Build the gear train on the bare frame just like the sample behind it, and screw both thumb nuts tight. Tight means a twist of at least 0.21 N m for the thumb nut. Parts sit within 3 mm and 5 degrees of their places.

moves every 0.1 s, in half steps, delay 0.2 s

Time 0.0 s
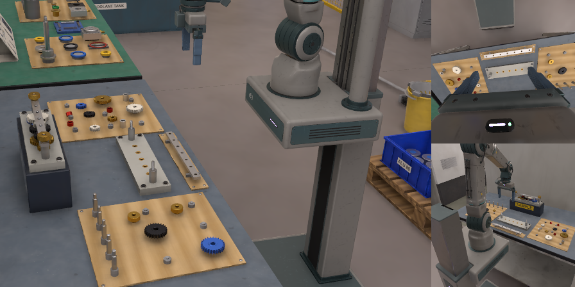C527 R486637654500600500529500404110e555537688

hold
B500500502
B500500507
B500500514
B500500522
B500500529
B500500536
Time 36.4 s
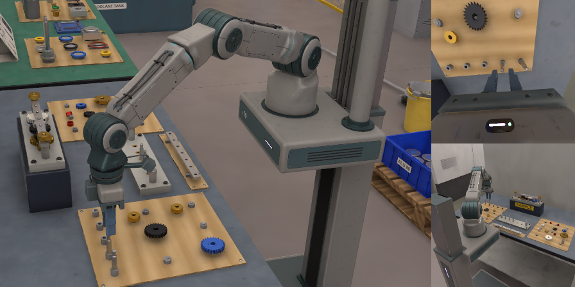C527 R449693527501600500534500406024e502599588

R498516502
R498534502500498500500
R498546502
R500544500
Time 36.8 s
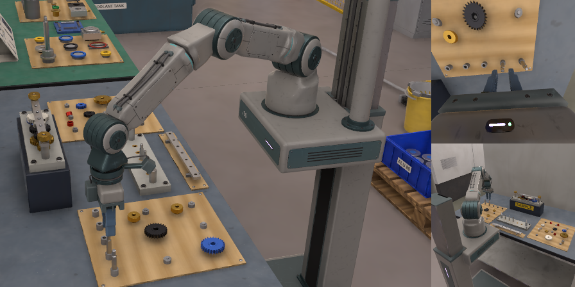C527 R449694528500600500534500406024e502599588

R500540502
R500532500
R500520500
R500506500
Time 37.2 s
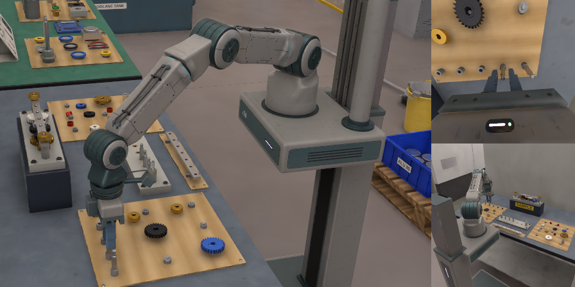C527 R449703528501600500535500406024e500605587

hold
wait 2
R500500500500500500476
hold
hold
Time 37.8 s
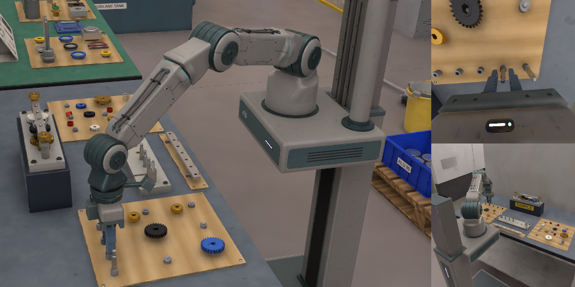C527 R448705528500600500535500406024e500606586

hold
hold
hold
R500494500
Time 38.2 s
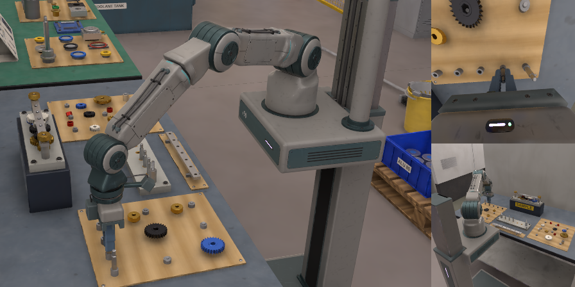C527 R448705527500600500535500406009e500607586

R500468500
R500436502
R500410502
R500406510
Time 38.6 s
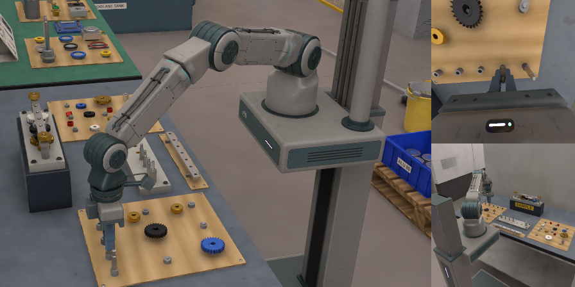C527 R448703527501600500535500406009e500605586

R502426543
R500450582
R500476610
R501490618
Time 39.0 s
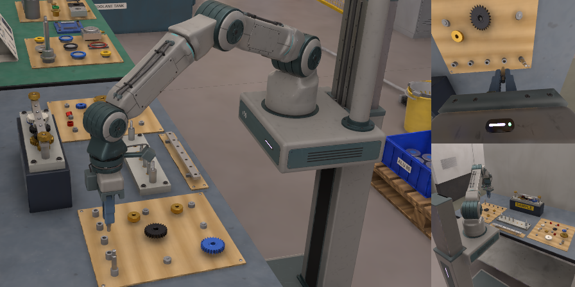C527 R449686530500600500535500406009e503593590

R502500621
R500498622
R500498622e504448554
R500498622
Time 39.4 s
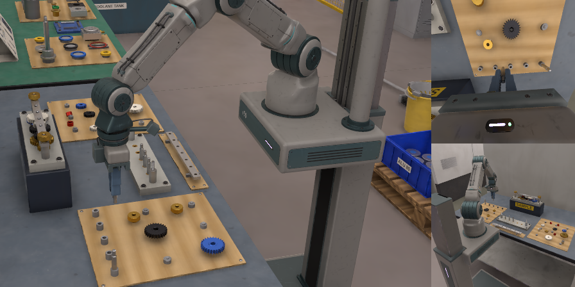C527 R449683553500600500535500406009e503576602

R502500623
R502500623
R500500622
R500500622
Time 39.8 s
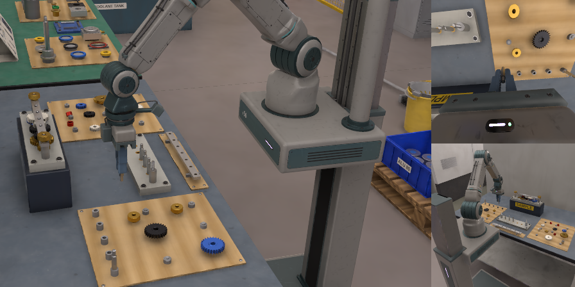C527 R449683577500600500535500406009e504566614

R502500623
R502498623
R500498622500502500500
R500500622
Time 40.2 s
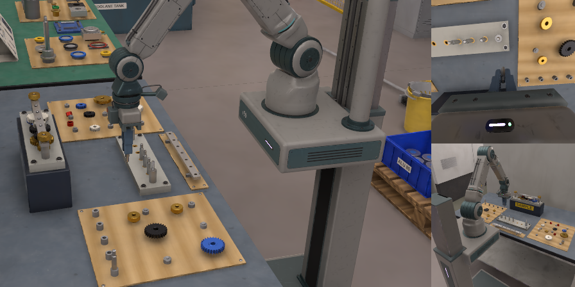C527 R449683602500600500535500406009e503560627

R502500623
R502502621
R502512613
R501528598
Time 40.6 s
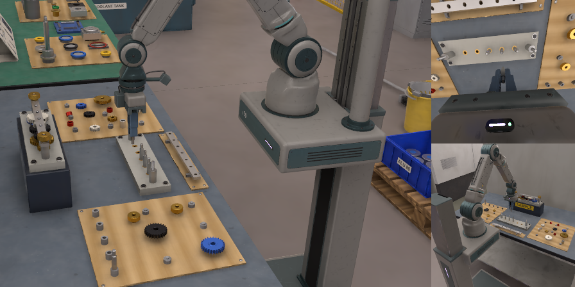C527 R450683627500600499535499406009e503556639

R500548561
R501564527
R499568504502500500500
R500558500
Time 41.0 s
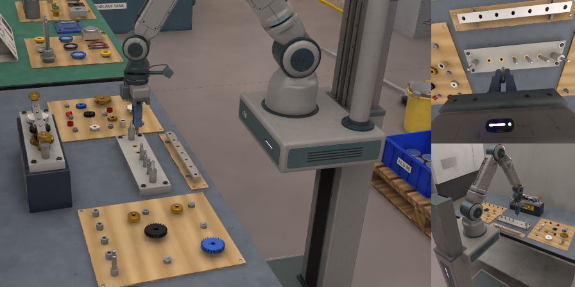C527 R450688646500600499534499406009e499557649

R500534500
hold
hold
hold
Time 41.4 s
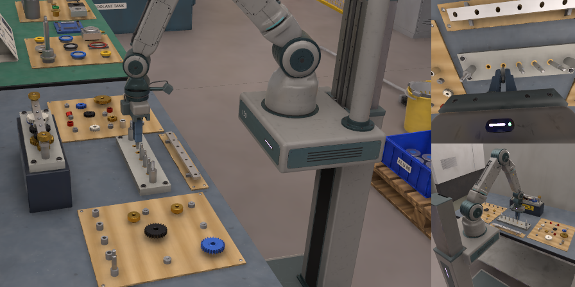C527 R450699646500600500535500406009e492564648

R502506500
R504512501
R502518500
R500520500
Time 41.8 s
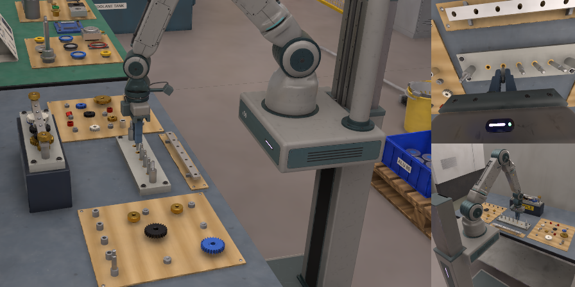C527 R450700646500600500534500406009e491564648

R500522500
R500520500
R500512500
hold
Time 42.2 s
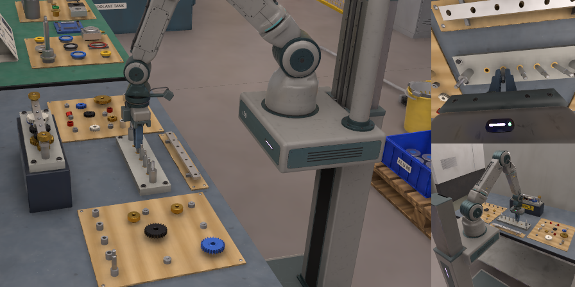C527 R450704646500600500534500406009e489566648

hold
R500500500498500500515
hold
hold
